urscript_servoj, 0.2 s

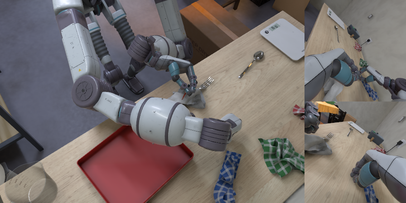R joints 112 21 -59 60 97 -84 -58, 905 -35 870, 1 1 -100, -4 100 1, 0, tips 18 52 151, 33 61 154, 5 63 154. L joints 70 2 -50 123 -44 -106 142, 720 -50 966, 95 -27 -13, -23 -94 26, 0, tips 20 -53 151, 31 -63 154, 6 -61 152. Torso joints 279. Base. Camera 1069 -467 1790, -41 29 -87, 58 82 0
servoj([1.9602, 0.3649, -1.0379, 1.0429, 1.6948, -1.4698, -1.0049]) # right
rq_move(255) # right
set_thumb([0.018, 0.052, 0.151]) # right
set_index([0.033, 0.061, 0.154]) # right
set_middle([0.005, 0.063, 0.154]) # right
servoj([1.2204, 0.0433, -0.8786, 2.1547, -0.7687, -1.8582, 2.4846]) # left
rq_move(255) # left
set_thumb([0.020, -0.053, 0.151]) # left
set_index([0.031, -0.063, 0.154]) # left
set_middle([0.006, -0.061, 0.152]) # left
set_torso([0.279])
set_base([0.000, 0.000, 0.0000])

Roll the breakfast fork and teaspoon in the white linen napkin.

servoj([1.9539, 0.3635, -1.0431, 1.0359, 1.6907, -1.4690, -1.0111]) # right
set_thumb([0.020, 0.053, 0.150]) # right
set_index([0.033, 0.064, 0.155]) # right
set_middle([0.005, 0.063, 0.155]) # right
servoj([1.2210, 0.0432, -0.8775, 2.1516, -0.7669, -1.8566, 2.4854]) # left
set_thumb([0.020, -0.047, 0.151]) # left
set_index([0.032, -0.070, 0.155]) # left
set_middle([0.005, -0.071, 0.154]) # left
set_base([0.000, 0.000, 0.0005])
